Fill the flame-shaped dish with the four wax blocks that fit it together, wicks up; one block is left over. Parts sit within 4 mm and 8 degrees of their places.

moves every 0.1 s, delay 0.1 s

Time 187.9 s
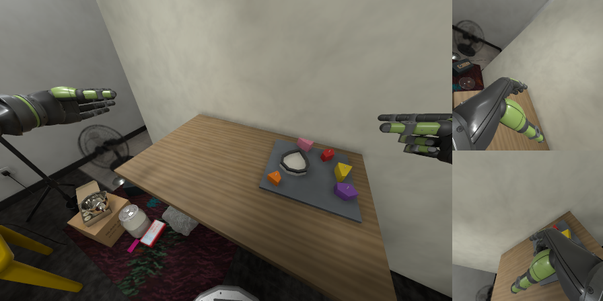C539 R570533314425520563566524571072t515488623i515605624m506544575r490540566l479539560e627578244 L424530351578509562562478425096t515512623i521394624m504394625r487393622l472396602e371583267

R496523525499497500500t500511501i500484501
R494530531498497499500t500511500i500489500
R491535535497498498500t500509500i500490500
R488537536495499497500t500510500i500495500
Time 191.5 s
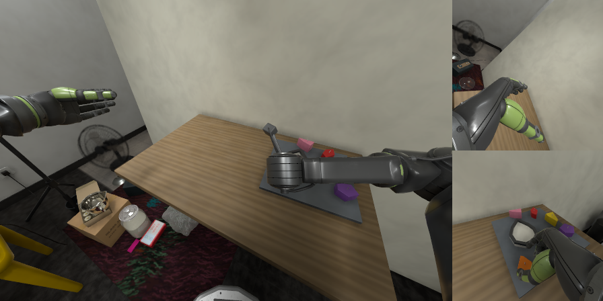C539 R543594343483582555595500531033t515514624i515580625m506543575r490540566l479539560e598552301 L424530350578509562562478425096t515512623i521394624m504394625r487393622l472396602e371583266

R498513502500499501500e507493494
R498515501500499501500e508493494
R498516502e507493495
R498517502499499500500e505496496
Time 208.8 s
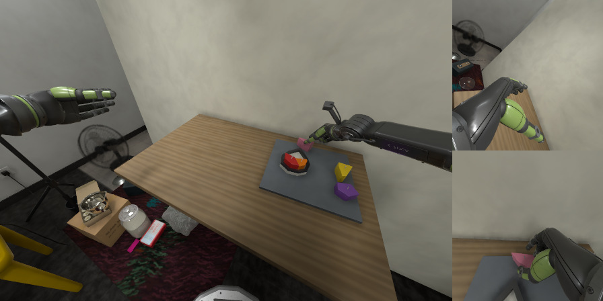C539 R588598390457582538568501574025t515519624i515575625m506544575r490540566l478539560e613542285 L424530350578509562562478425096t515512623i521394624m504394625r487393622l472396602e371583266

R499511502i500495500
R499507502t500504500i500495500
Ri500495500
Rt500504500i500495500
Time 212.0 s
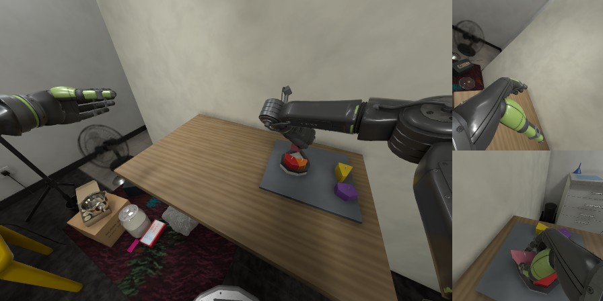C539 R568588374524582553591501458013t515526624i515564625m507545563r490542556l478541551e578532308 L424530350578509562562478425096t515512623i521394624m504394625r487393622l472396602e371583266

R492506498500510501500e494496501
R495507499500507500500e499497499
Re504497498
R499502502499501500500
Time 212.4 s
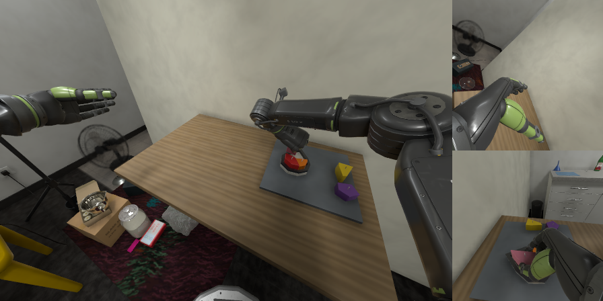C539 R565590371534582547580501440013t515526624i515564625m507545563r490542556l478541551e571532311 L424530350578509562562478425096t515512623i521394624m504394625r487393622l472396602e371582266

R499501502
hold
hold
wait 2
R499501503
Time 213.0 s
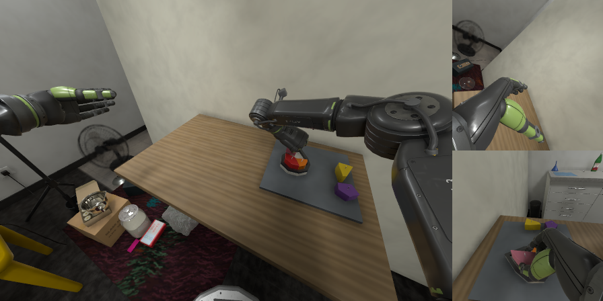C539 R565590371534582546580501440013t515526624i515564625m507545563r490542556l478541551e570532311 L424530350578509562562478425096t515512623i521394624m504394625r487393622l472396602e371582266

R500501503
hold
hold
hold
R500501503500501500500
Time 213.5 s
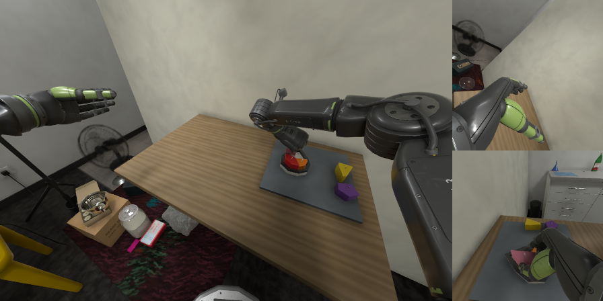C539 R565590371534582546580501440013t515526624i515564625m507545563r490542556l478541551e570532311 L424530350578509562562478425096t515512623i521394624m504394625r487393622l472396602e371582266

R501502504500502500500
R501504504500502499500
R501506503
R499506502
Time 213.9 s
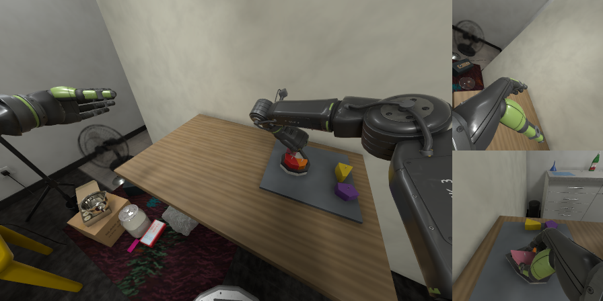C539 R566591372536582545578501438013t515526624i515564625m507545563r490542556l478541551e569533311 L424530350578509562562478425096t515512623i521394624m504394625r487393622l472396602e371582266

R497505502
R497505503
R499506503
R500506502
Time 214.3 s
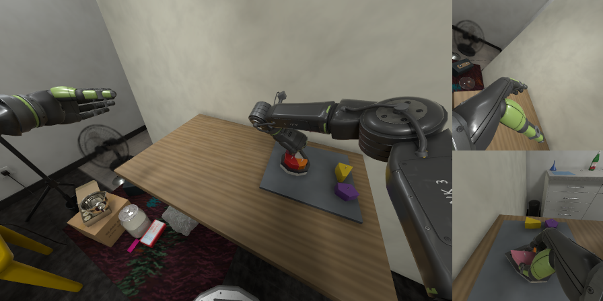C539 R565593372536582546578501438013t515526624i515564625m507545563r490542556l478541551e569534312 L424530350578509562562478425096t515512623i521394624m504394625r487393622l472396602e371582266

R501506501
R502505501
R502505501
R500506501
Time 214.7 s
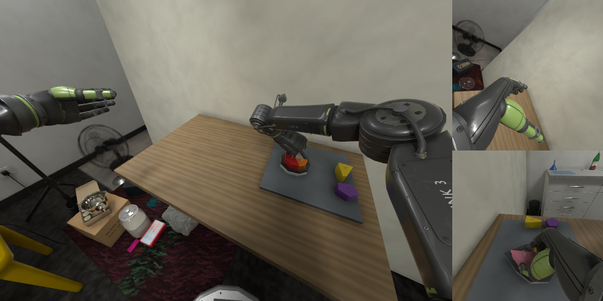C539 R566595372536582546578501438013t515526624i515564625m507545563r490542556l478541551e569535312 L424530350578509562562478425096t515512623i521394624m504394625r487393622l472396602e371582266

R499507502
R497506502
R497505502
R497506502
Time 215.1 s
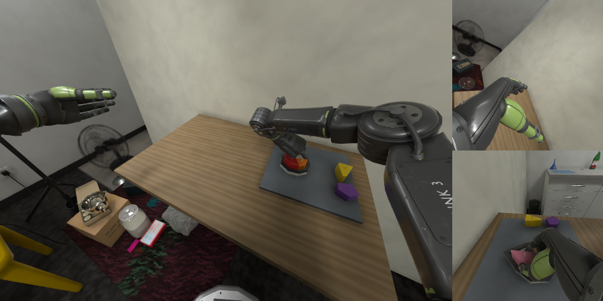C539 R566597372536582546578501438013t515526624i515564625m507545563r490542556l478541551e570536312 L424530350578509562562478425096t515512623i521394624m504394625r487393622l472396602e371582266

R498506502
R498505502
hold
hold
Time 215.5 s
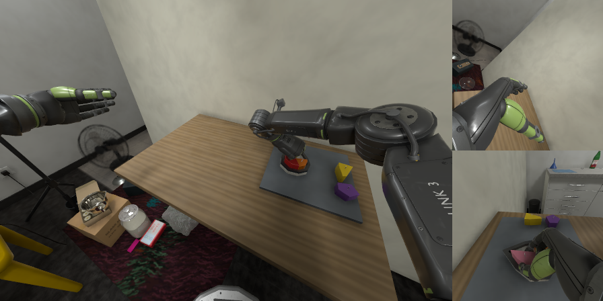C539 R566599372536581546578501438013t515526624i515564625m507545563r490542556l478541551e569537313 L424530350578509562562478425096t515512623i521394624m504394625r487393622l472396602e371582266

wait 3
Rt501507498i501493498r500501500
Rt499500500i500499500r500500499
Rt500498500i500502500r500499500
Rt500496500i500504500r500499500
Rt500496500i500504500
Rr500501500
Rt500501500
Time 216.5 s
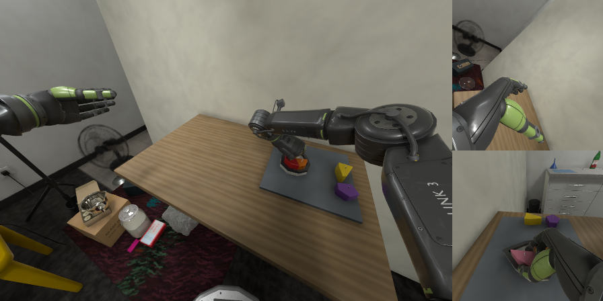C539 R565599371536582545578501438020t515522624i515568625m507545563r490541556l478541551e569537313 L424530350578509562562478425096t515512623i521394624m504394625r487393622l472396602e371582266

hold
R499497502
R499489502
R503480500t500491500i500511500m500499504r500500503l500499503
R509474497500501500500m500500506r500499504
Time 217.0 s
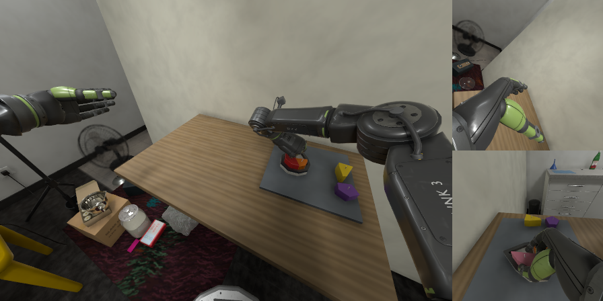C539 R565597371536582545578501438019t515523624i515569626m507545563r490542556l478541551e569536312 L424530350578509562562478425096t515512623i521394624m504394625r487393622l472396602e371582266

R520478491500502500500i500509500m500500506r500497505
R533490484500502500500m500500506r500499505l501498503
R543499479499503500500m500499505r500500504l501498503
R546503478499503500500r500501503l501499503
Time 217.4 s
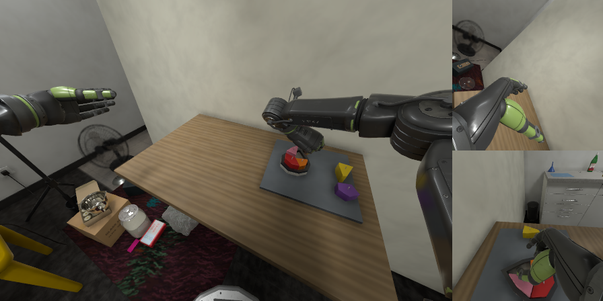C539 R577588366536582545577501436033t515514624i515580626m507544571r490540562l479539555e579530308 L424530350578509562562478425096t515512623i521394624m504394625r487393622l472396602e371582266

R545504478499503500500r500500502
R544504478499503500500m500500501r500500502l500500502
R541507479e539498469
R535513483500502500500
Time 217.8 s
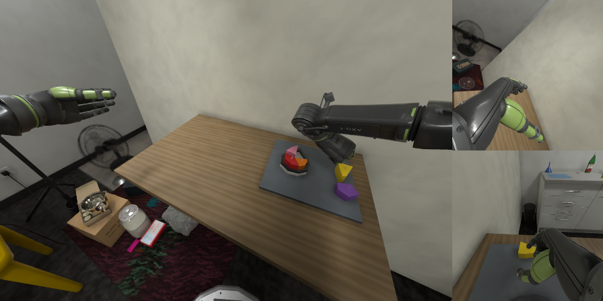C539 R597589355538582543574501433033t515514624i515580626m507544574r490540565l479539558e596529298 L424530350578509562562478425096t515512623i521394624m504394625r487393622l472396602e371583266

R524517489l500500501
R511517496
R503513500499501499500
hold
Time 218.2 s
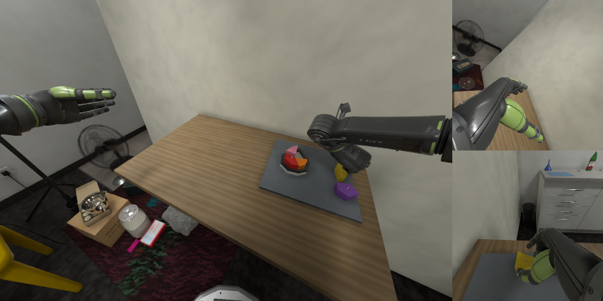C539 R606596351538582542573501432033t515514624i515580626m507544574r490540566l478539559e603531292 L424530350578509562562478425096t515512623i521394624m504394625r487393622l472396602e371582266

hold
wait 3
R499501502
hold
hold
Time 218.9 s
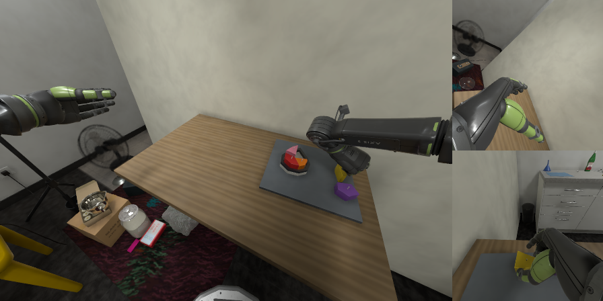C539 R606596351539582541573500431033t515514624i515580626m507544574r490540566l478539559e603531292 L424530350578509562562478425096t515512623i521394624m504394625r487393622l472396602e371582266

R499506502
R499511502
R500513502
R500512502t500505501i500495500
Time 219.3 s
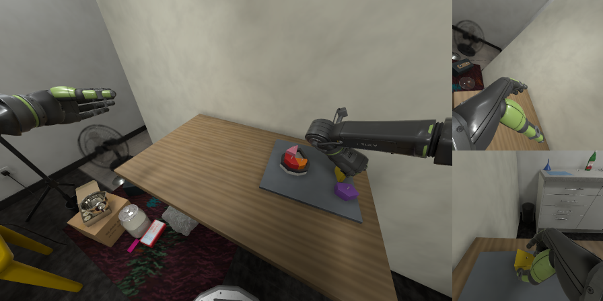C539 R606599351539582542573500431033t515514624i515580626m507544574r490540566l478539559e603532293 L424530350578509562562478425096t515512623i521394624m504394625r487393622l472396602e371582266

R499511502
R499510502t500505500i500495499
Rt500504500i500494500
Rt500505500i500495500
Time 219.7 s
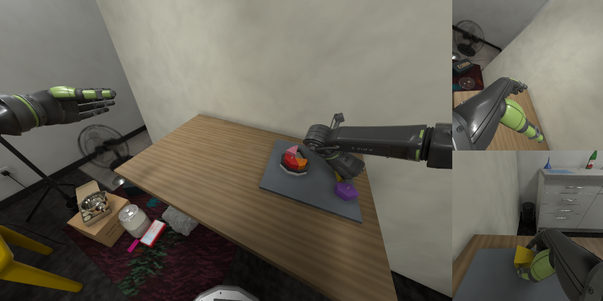C539 R606604351539582541573500431025t515519625i515574625m507544574r490540566l478539559e603535294 L424530350578509562562478425096t515512623i521394624m504394625r487393622l472396602e371582266

Ri500496500
Rt499500500i500499500
Rt500505499i501494499
Rt500511498i501488498m500500497r500500497l501501498
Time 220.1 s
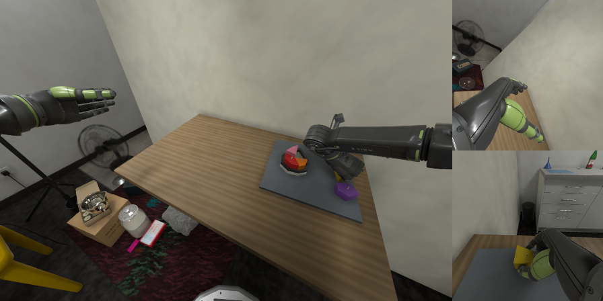C539 R606604351539582542573500431022t515521625i515572626m507544574r490540566l478539559e603535294 L424530350578509562562478425096t515512623i521394624m504394625r487393622l472396602e371582266

Rt501515496i502485496
Rt501514497m500500497r500500497l501501497
R499501501t501516496i502485496m500500497r500500497l501500497
Rm500500497r500500497
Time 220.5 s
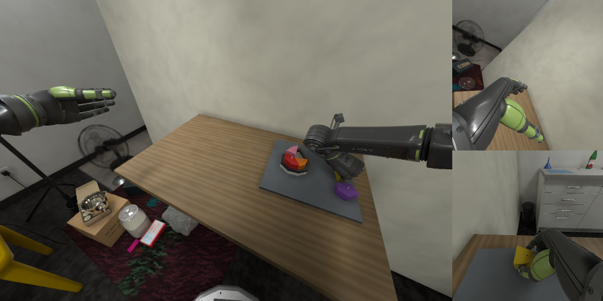C539 R606604351539582541573500431020t515522624i515570625m507544571r490540563l479540557e603535294 L424530350578509562562478425096t515512623i521394624m504394625r487393622l472396602e371582266

Rm500500497r500500497l500500498
Rm500500497r500500497l500500498
hold
Rt502515497i502485497m500500497r500501497l500501498
R500498501500499500500
R500495501500497500500m500500497l500501498
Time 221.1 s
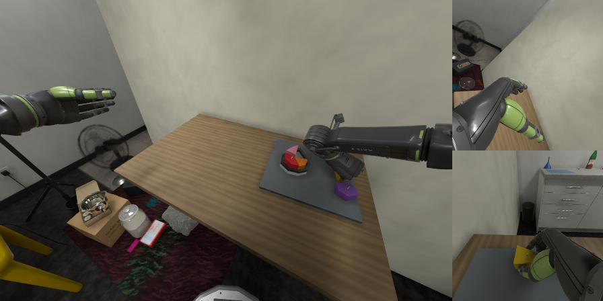C539 R606604351539582541573500431020t515522624i515570625m507544566r490540558l479540553e603535294 L424530350578509562562478425096t515512623i521394624m504394625r487393622l472396602e371582266

R500494501500493500500
R500496500500488499500m500501498r499501499l500501499
R500498500500485499500
R500500500500483500500
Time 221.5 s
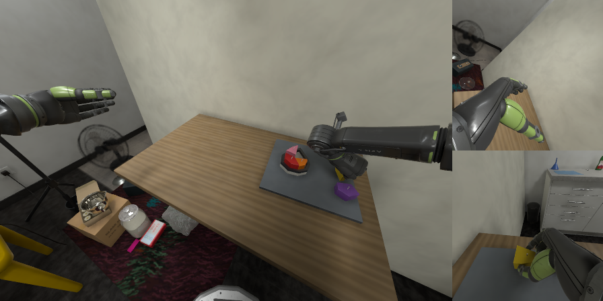C539 R606601350534582546580500440020t516522624i515570625m507544563r490541557l479541551e606533291 L424530350578509562562478425096t515512623i521394624m504394625r487393622l472396602e371582266

R500500500500482500500e526506471
R500501500499481500500e529515468
R501501501499481500500e528515466
R501501501500482499500e526518466
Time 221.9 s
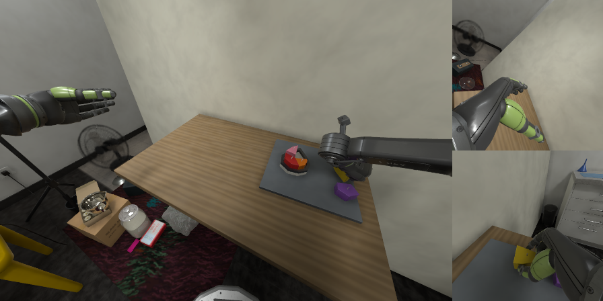C539 R606601350520582553593501463020t516522624i515570625m507545563r490542556l478542551e614535282 L424530350578509562562478425096t515512623i521394624m504394625r487393622l472396602e371583266

R500500500500482499500
R501501500500482500500
R501500501500482500500e520515462
R501501501500482500500
